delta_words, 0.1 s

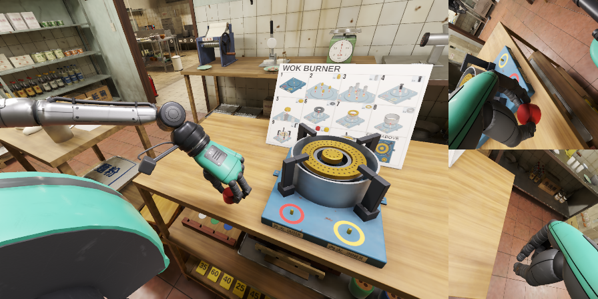R 544 267 59, -1 100 0, 68 1 73, 0, tips 15 38 124, 16 55 126, 6 44 74, -10 40 66, -21 39 60. L -24 356 314, 11 98 17, -84 0 54, 29, tips 14 -23 124, 23 -67 125, 6 -67 125, -10 -42 56, -22 -41 51. Base. Head 43 30. Camera 446, -6 58 81, 99 10 0

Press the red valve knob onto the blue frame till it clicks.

R right 0t500500500i500500500m500500501r500500501l500500500 L right 56 up 1 near 11 cw 6 close 15t501479494i499510497m500511497r500500500l500500500 B500500500
